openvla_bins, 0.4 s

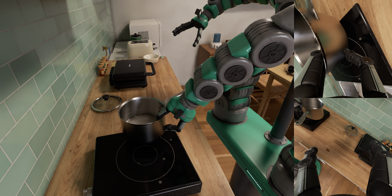R 203 -321 931, -70 72 3, -60 -60 52, 126, tips 0 -75 146, 12 74 147, -12 74 147. L 63 103 628, -41 61 67, 79 61 -8, 0, tips 0 5 143, 12 -11 146, -12 -10 146. Camera 1470, -5 -85 -52

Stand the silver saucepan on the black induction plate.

128 128 128 128 128 128 255 128 128 128 128 128 128 128 128 128 126 168 75 130 146 140 0 128 128 128 128 128 128 128 128 128
